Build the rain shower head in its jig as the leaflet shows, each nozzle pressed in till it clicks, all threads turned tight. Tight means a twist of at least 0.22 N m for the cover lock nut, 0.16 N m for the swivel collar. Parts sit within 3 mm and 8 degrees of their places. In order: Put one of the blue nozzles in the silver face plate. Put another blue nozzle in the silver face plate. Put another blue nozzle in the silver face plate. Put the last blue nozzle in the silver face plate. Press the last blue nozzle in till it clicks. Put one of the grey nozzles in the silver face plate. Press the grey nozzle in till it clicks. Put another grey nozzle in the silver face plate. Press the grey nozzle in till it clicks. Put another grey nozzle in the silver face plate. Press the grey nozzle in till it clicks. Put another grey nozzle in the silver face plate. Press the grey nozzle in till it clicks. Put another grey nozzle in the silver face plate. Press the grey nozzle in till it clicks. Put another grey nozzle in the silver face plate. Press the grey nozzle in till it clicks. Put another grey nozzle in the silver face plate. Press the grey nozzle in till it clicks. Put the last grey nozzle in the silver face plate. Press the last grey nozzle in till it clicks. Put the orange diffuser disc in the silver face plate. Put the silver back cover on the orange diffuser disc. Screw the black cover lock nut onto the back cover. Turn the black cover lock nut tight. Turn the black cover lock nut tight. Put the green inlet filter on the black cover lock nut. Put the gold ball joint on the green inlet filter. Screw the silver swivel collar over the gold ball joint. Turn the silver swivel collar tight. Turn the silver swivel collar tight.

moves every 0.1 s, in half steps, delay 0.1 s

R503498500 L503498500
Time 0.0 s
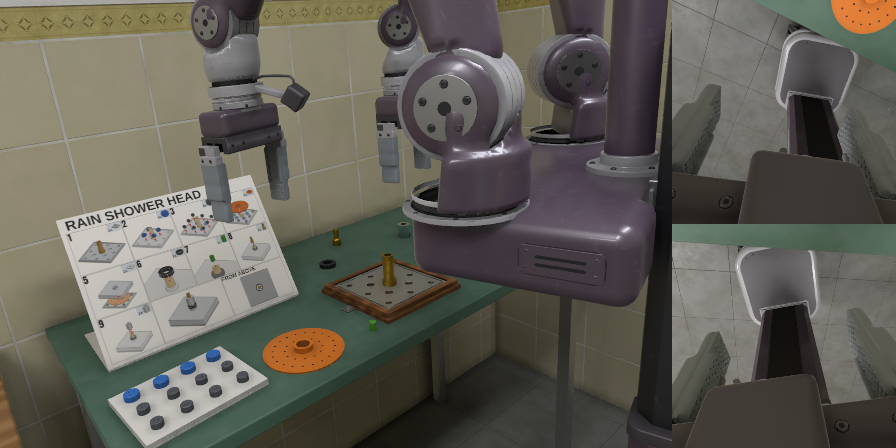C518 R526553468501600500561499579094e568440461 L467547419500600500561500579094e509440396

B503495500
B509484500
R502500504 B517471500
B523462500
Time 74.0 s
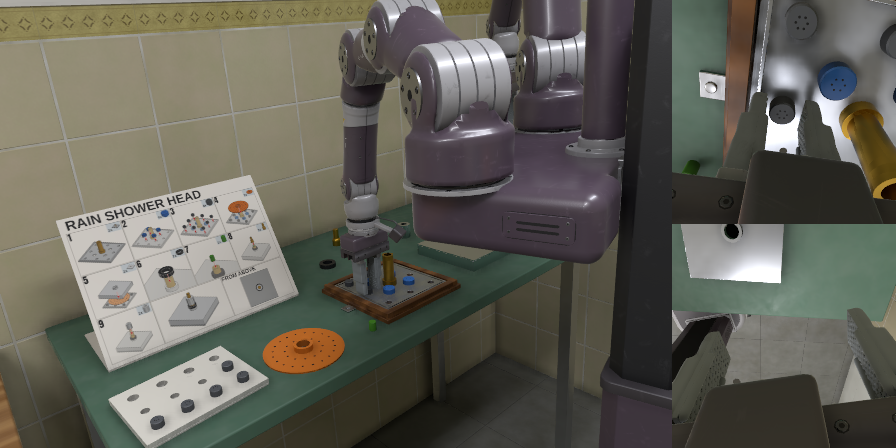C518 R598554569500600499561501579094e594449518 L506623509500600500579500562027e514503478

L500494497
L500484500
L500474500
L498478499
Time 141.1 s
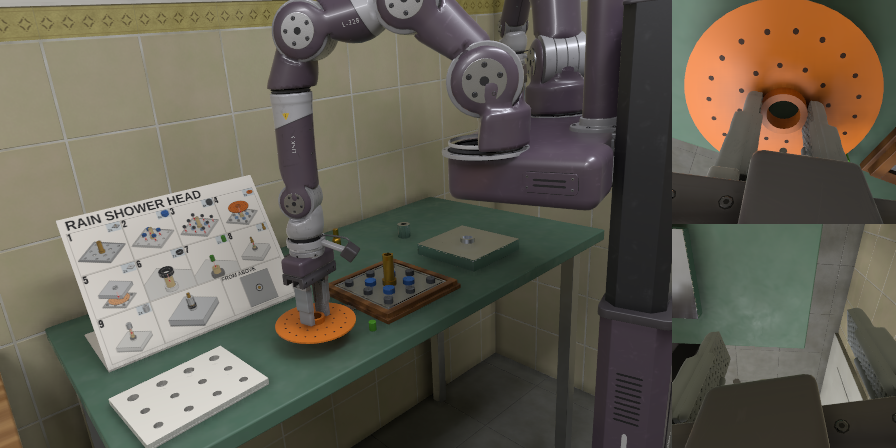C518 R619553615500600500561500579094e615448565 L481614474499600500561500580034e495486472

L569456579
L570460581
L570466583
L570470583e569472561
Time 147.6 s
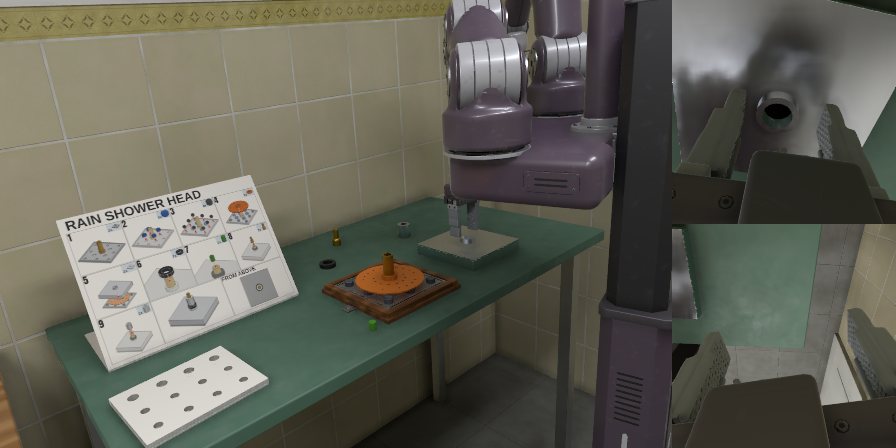C518 R619554615500600500561500579094e615448564 L572617568500600500578500562058e566505524

hold
hold
hold
L502504489
L506510478
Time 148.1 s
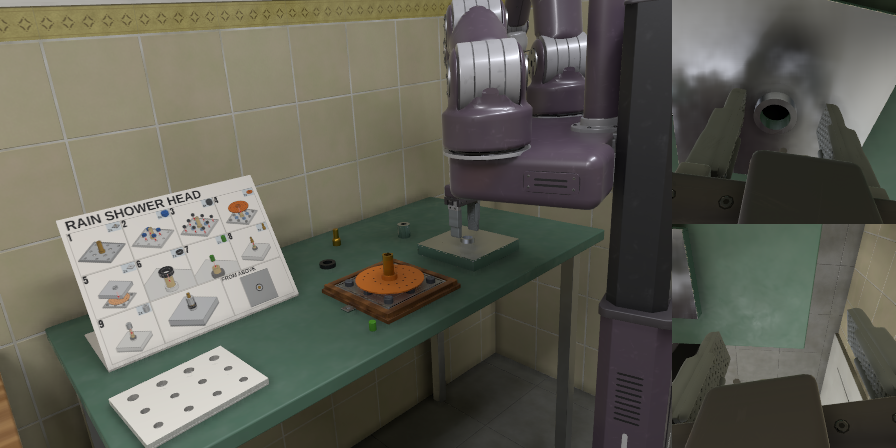C518 R619554615500600500561500579094e615448564 L572617567500600500578500562058e566505524

L506514481
L504516490
L501510496
L500504497
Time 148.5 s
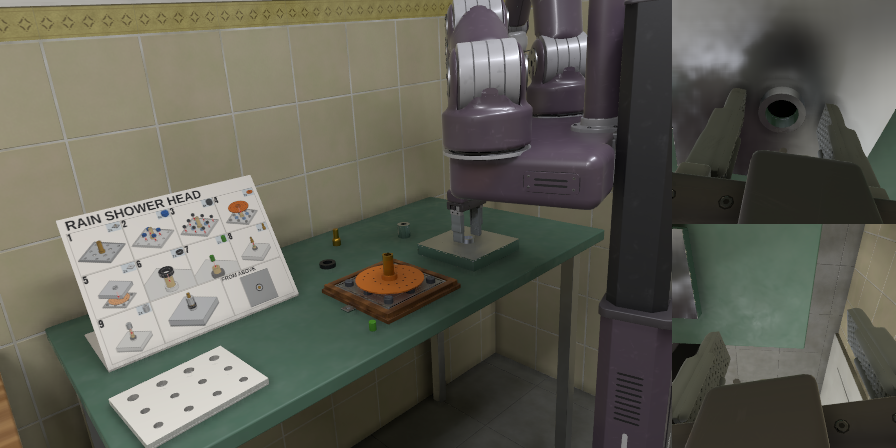C518 R619553615500600500561500579094e615448564 L573620565500600500578500562058e566507524

hold
L500498497500500500460
L500498497500500500460
L500498497500500500460
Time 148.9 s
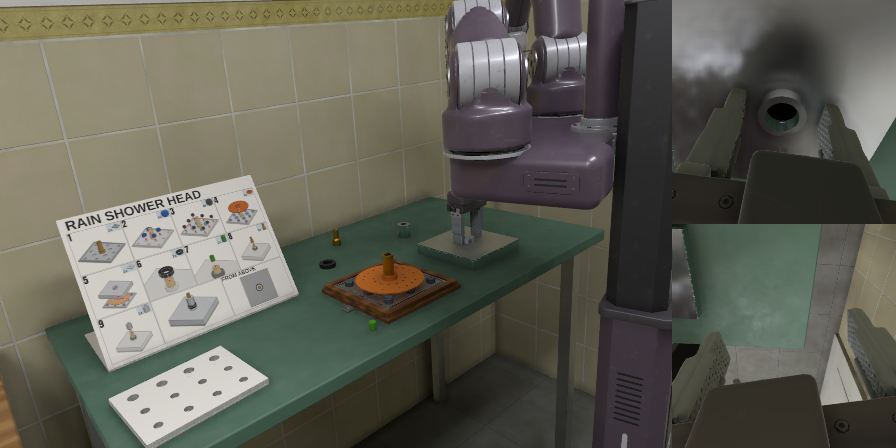C518 R619554615500600500561500579094e615448564 L573620565500600500578500562040e566507524

L500498497500500500490
L500498497500500500490
L500498497500500500490
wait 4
L492470491
L482442481
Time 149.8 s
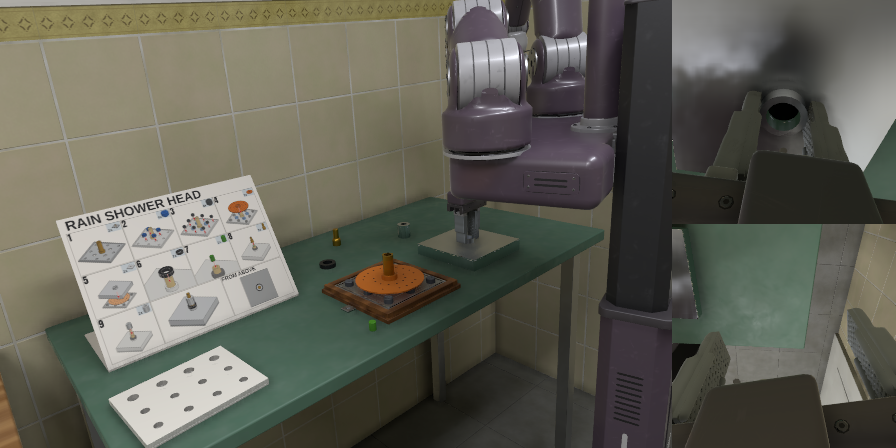C518 R619554615500600500561500579094e615448564 L573620564500600500578500562035e566505524

L465424470
L450422456
L437430444
L429446438
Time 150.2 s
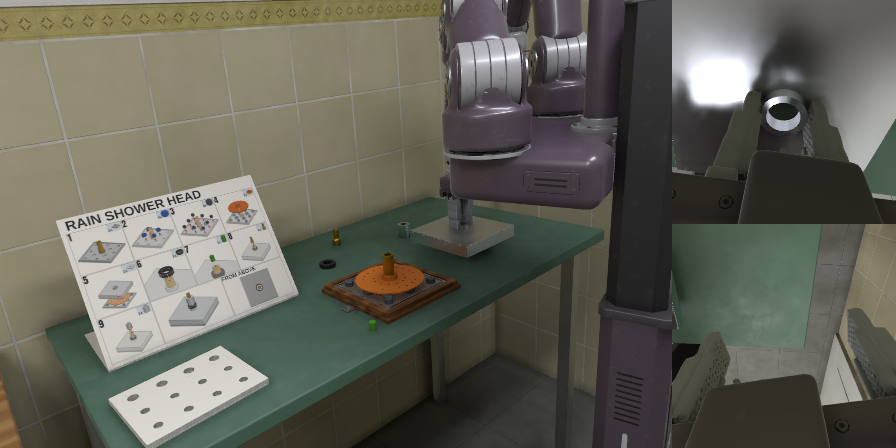C518 R619554615500600500561500579094e615448564 L565605558500600501578499562035e560488518

L425460434
L421466433
L420470430
L419474429
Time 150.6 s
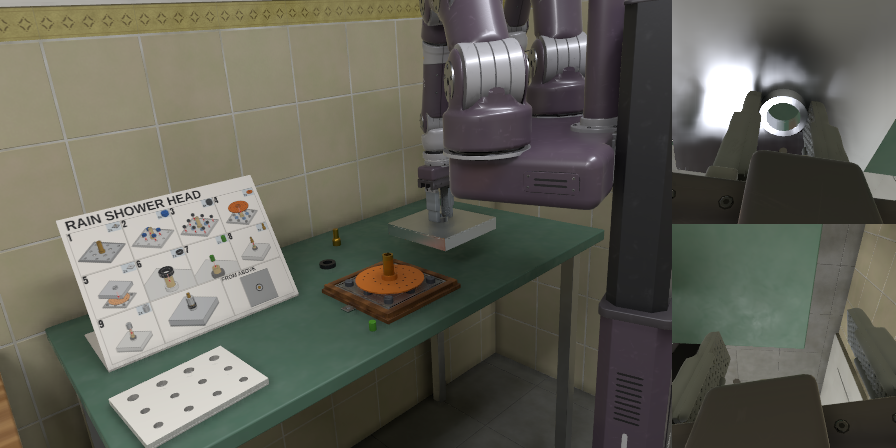C518 R619554615500600500561500579094e615448564 L549598545500600500578499562035e549477511

L419476429
L417480427
L418482430
L422488431
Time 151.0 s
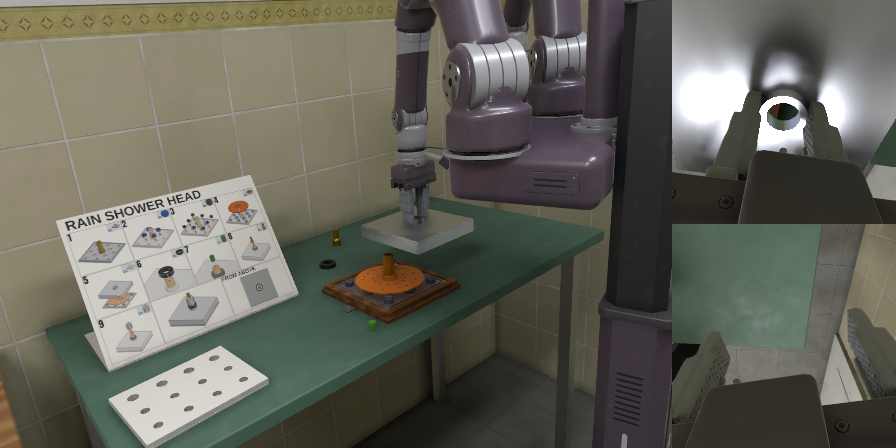C518 R619554615500600500561500579094e615448564 L532594531500600500578500562035e538471504

L434496442
L447506454
L464524468
L480538480
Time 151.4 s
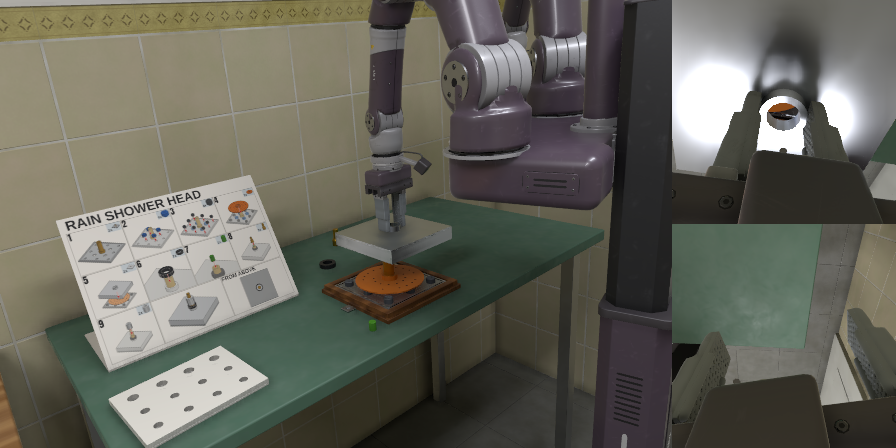C518 R619553615500600500561500579094e615448564 L519594520500600500578500562035e529472500

L492544491
L498542496
L501526496
hold
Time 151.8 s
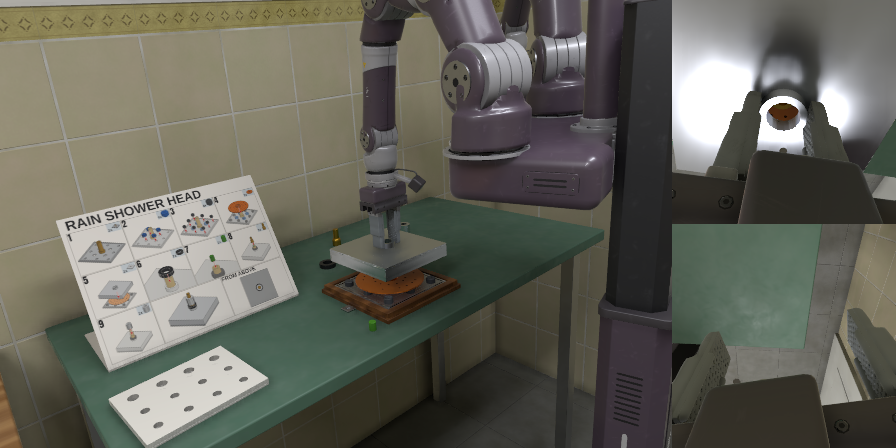C518 R619554615500600500561500579094e615448564 L518604519500600499578501562035e526479503

hold
hold
hold
hold
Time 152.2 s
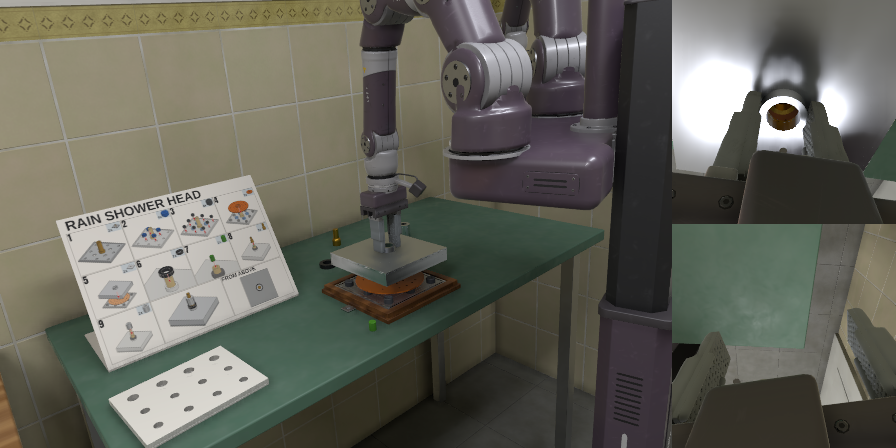C518 R619554615500600500561500579094e615448564 L518604519500600500578501562035e526479503

L500500497
L501504496
L501504496
L500504497
L498502499
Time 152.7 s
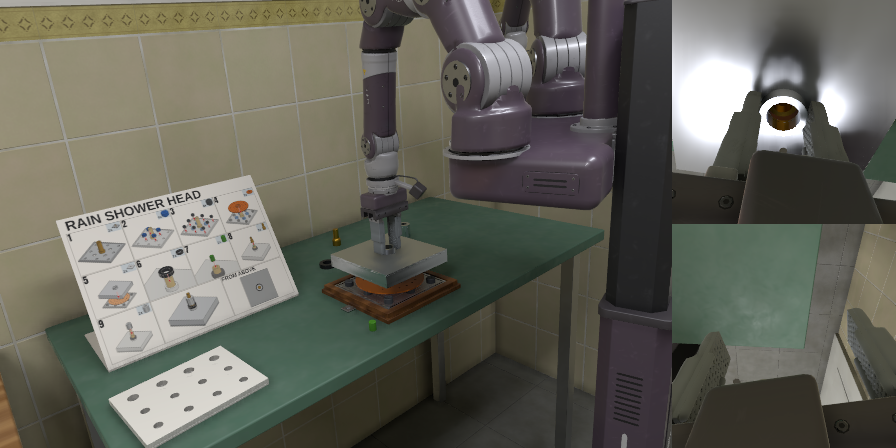C518 R619554615500600500561500579094e615448564 L518605519500600500578501562035e526480503

L498502499
L498502499
L498502499
L500502497
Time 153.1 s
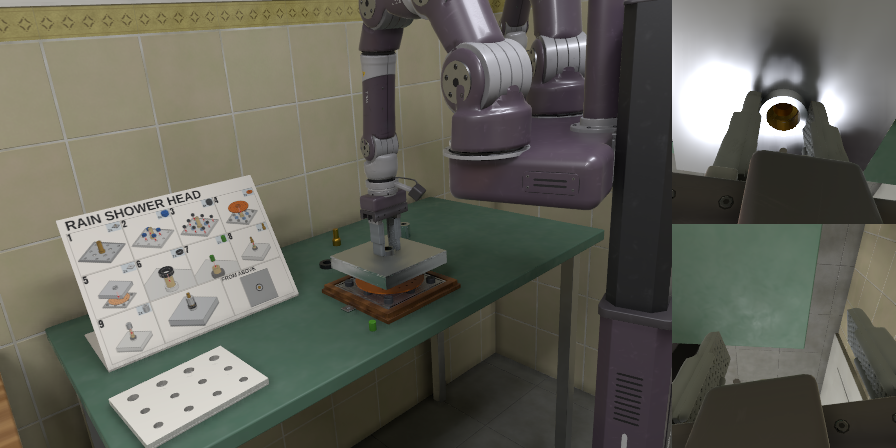C518 R619554615500600500561500579094e615448564 L518606519500600499578501562035e526481504

L500504497
L500506497
hold
hold
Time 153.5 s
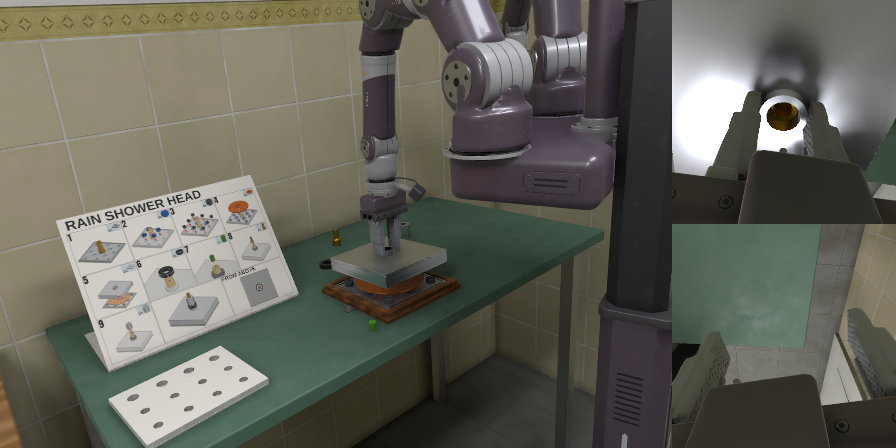C518 R619554615500600500561500579094e615448564 L518606519500600500578500562035e526481504

hold
L502496494
L502490494
L500486497
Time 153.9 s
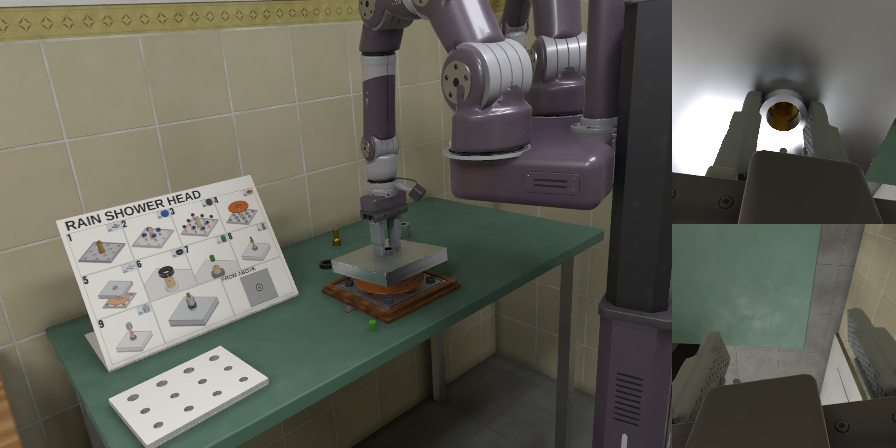C518 R619554615500600500561500579094e615448564 L518605519500600500578501562035e526480503

L500486500
hold
hold
L500498497
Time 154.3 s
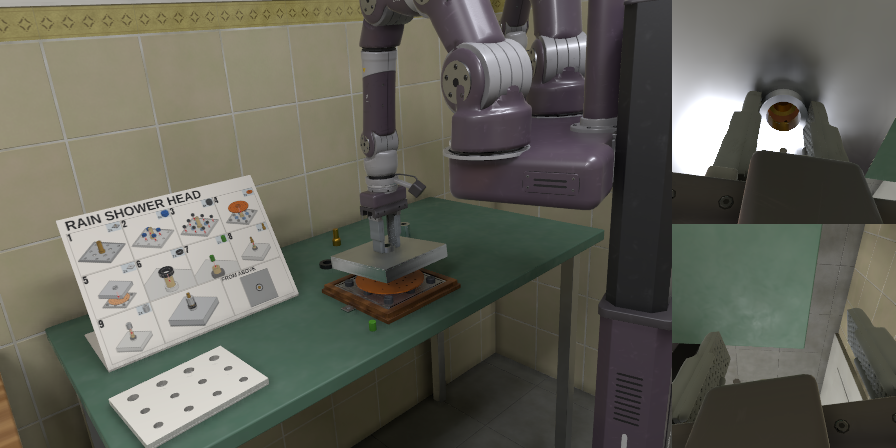C518 R619554615500600500561500579094e615448564 L518604519500600500578501562035e526479503

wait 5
L501498496
hold
hold
hold
L500476497
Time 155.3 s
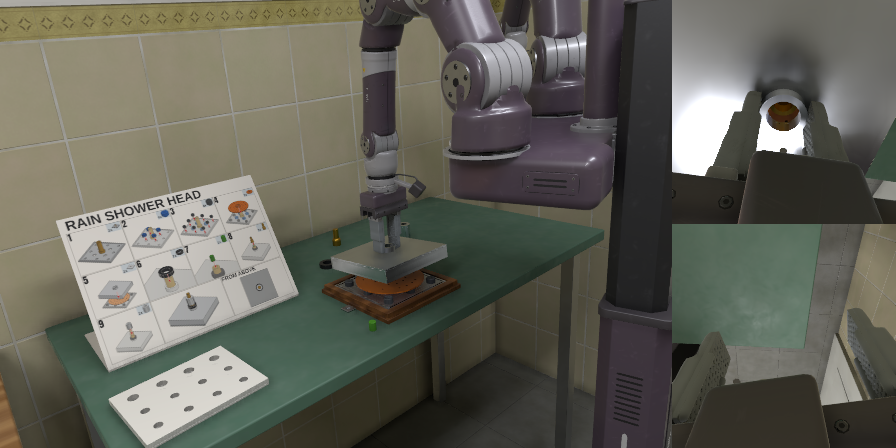C518 R619554615500600500561500579094e615448564 L518604519500600500578501562035e526479503

L503454500
L522438517
L548436537
L570454554
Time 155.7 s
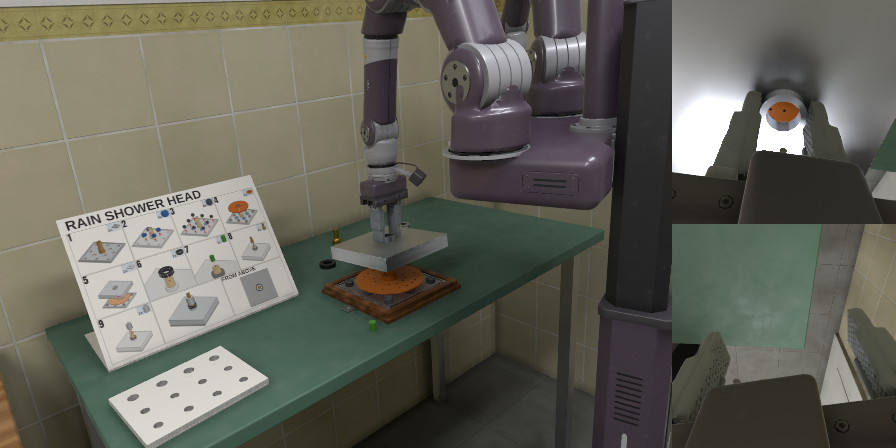C518 R619553615500600500561500579094e615448564 L521595521499600500578501562035e532470500

L581480566501500498500
L585504570
L587516571
L587526568
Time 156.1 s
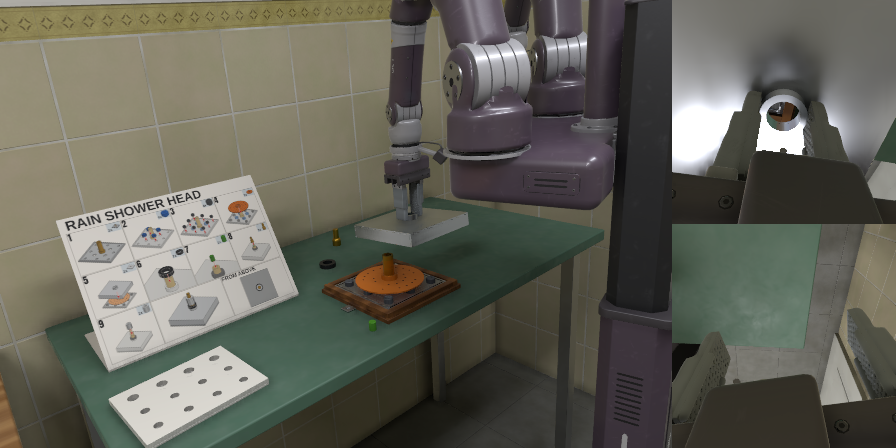C518 R619554615500600500561500579094e615448564 L537592535499600499578501562035e545472507

L587528568
L587532568
L584534568
L582538567
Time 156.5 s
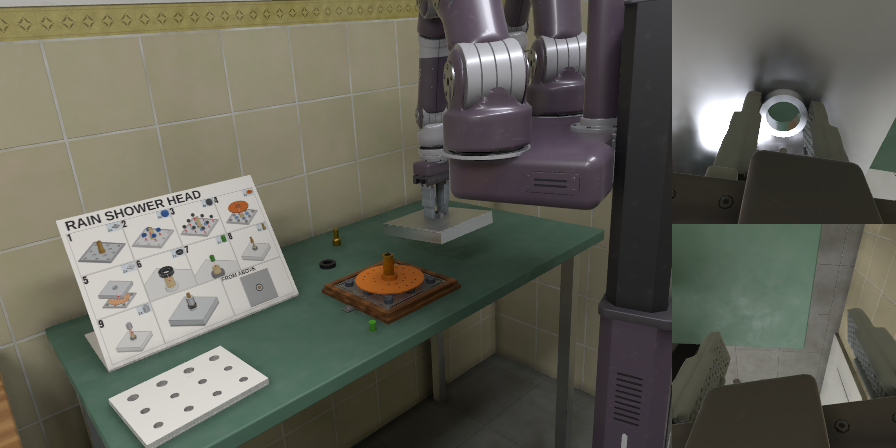C518 R619554615500600500561500579094e615448564 L555598549499600499578501562035e556482515

L581542563
L567548551
L551552539
L531552525
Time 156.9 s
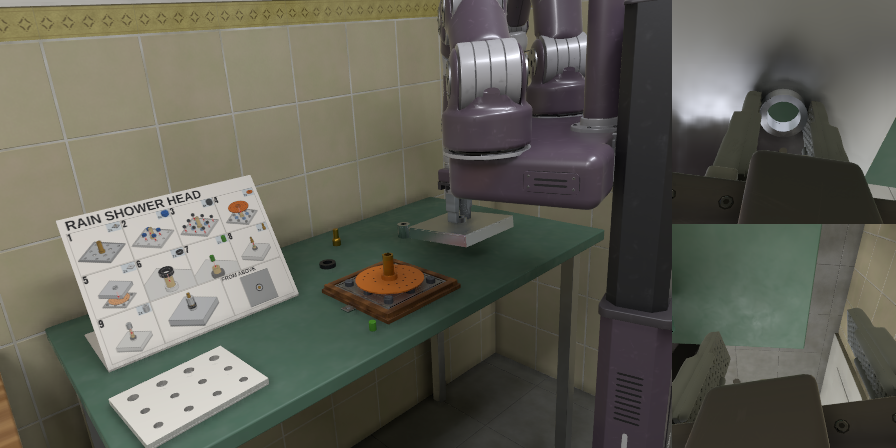C518 R619554615500600500561500579094e615448564 L570608561500600499578501562035e565495522

L518548513
L507530504
L503512500
hold
